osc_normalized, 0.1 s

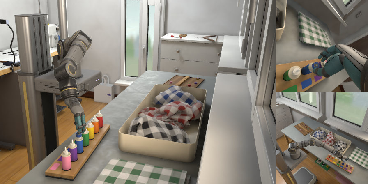R 414 -546 116, 3 -3 -100, 70 -71 5, 29, tips 12 18 104, 20 59 105, 5 60 105. Base. Camera 888 -1377 580, -28 91 -32, 95 30 2

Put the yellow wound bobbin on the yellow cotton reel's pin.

[0.020, 0.067, 0.054, 0.000, 0.000, 0.109, 0.27, 0.000, 0.000, 0.000, 0.000, 0.000, 0.000, 0.000, 0.000, 0.000, 0.000, 0.000, 0.000]
